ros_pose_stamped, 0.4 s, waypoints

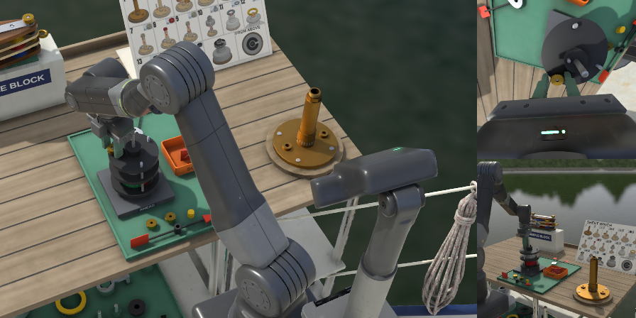R 596 133 161, 0 0 -100, -93 -36 -1, 31. Base. Camera -601 515 1580, 56 -34 -76, -46 -89 6
pose: {position: {x: 0.5956, y: 0.1326, z: 0.1607}, orientation: {x: -0.825, y: 0.565, z: -0.001, w: 0.002}}
gripper: {position: 0.0314}
base: {forward: 0.0000, left: 0.0000, turn_left: 0.000}

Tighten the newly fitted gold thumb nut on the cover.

pose: {position: {x: 0.5956, y: 0.1331, z: 0.1609}, orientation: {x: -0.994, y: 0.107, z: -0.002, w: -0.001}}
